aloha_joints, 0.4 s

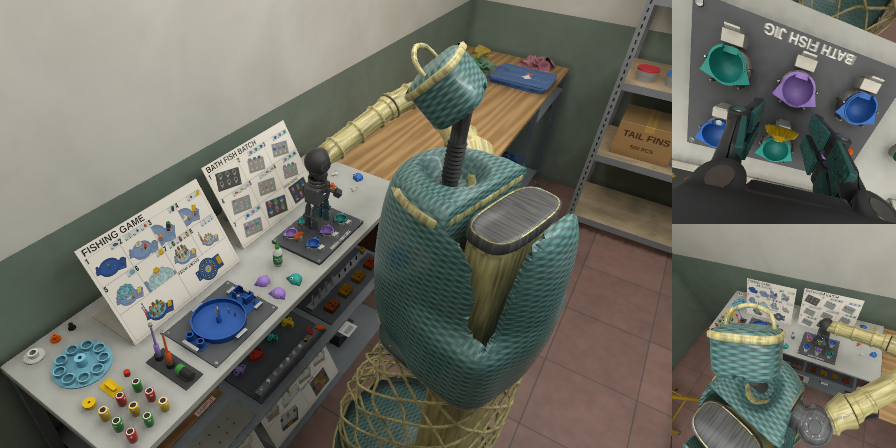R joints 103 34 68 124 -90 -72 72, 563 -33 55, 0 0 -100, -27 96 0, 58. Torso joints 624. Camera -512 903 1137, 57 -55 -61, -67 -74 3
[1.792, 0.601, 1.182, 2.171, -1.564, -1.251, 1.265, 0.52, 0.624]

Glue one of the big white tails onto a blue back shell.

[1.826, 0.739, 1.175, 2.174, -1.537, -1.281, 1.108, 0.54, 0.623]
